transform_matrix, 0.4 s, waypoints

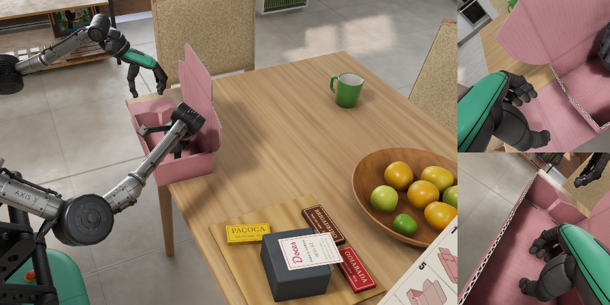R 550 -38 772, 1 0 -100, 11 99 0, 41, tips 15 19 124, 21 75 125, 4 75 125, -13 75 122, -28 78 109. L 550 176 848, -2 -16 -99, -99 15 0, 56, tips 15 -11 125, 21 -82 125, 4 -83 125, -13 -83 121, -28 -86 109. Base. Camera 255 -929 1591, 35 67 -65, 90 -43 3
right matrix: -0.993 0.115 0.007 0.550 0.115 0.993 0.002 -0.038 -0.006 0.003 -1.000 0.772; gripper: 0.041; thumb: 0.015 0.019 0.124; index: 0.021 0.075 0.125; middle: 0.004 0.075 0.125; ring: -0.013 0.075 0.122; little: -0.028 0.078 0.109
left matrix: -0.145 -0.989 -0.020 0.550 -0.976 0.146 -0.159 0.176 0.160 -0.004 -0.987 0.848; gripper: 0.056; thumb: 0.015 -0.011 0.125; index: 0.021 -0.082 0.125; middle: 0.004 -0.083 0.125; ring: -0.013 -0.083 0.121; little: -0.028 -0.086 0.109
base: 0.000 0.000 0.000

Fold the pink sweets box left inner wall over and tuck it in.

right matrix: -0.994 0.112 0.003 0.549 0.112 0.994 -0.003 -0.039 -0.003 -0.003 -1.000 0.768; gripper: 0.043; thumb: 0.014 0.017 0.124; index: 0.021 0.076 0.126; middle: 0.004 0.075 0.126
left matrix: -0.132 -0.991 -0.038 0.606 -0.991 0.132 -0.008 0.199 0.013 0.036 -0.999 0.802; gripper: 0.076; thumb: 0.015 -0.001 0.124; index: 0.021 -0.092 0.125; middle: 0.004 -0.093 0.125; ring: -0.013 -0.093 0.121; little: -0.027 -0.093 0.108
base: 0.000 0.000 -0.001
